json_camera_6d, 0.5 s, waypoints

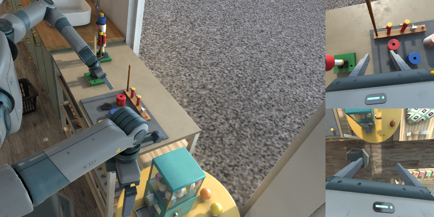R -118 228 750, -16 73 67, 33 68 -66, 128. L -332 -155 1629, 28 50 82, 51 64 -57, 79. Base. Camera 1168, 16 -73 -67
{"right": {"position": [-0.118, 0.228, 0.750], "rotation": [0.931, -0.111, 0.347, 0.326, 0.679, -0.658], "gripper": 0.128}, "left": {"position": [-0.332, -0.155, 1.629], "rotation": [0.812, -0.578, 0.079, 0.514, 0.644, -0.567], "gripper": 0.079}, "base": [0.000, 0.000, 0.000]}

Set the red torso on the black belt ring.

{"right": {"position": [-0.117, 0.228, 0.750], "rotation": [0.932, -0.111, 0.346, 0.325, 0.680, -0.657], "gripper": 0.128}, "left": {"position": [-0.256, -0.099, 1.636], "rotation": [0.812, -0.579, 0.072, 0.507, 0.641, -0.576], "gripper": 0.079}, "base": [0.000, 0.000, 0.000]}
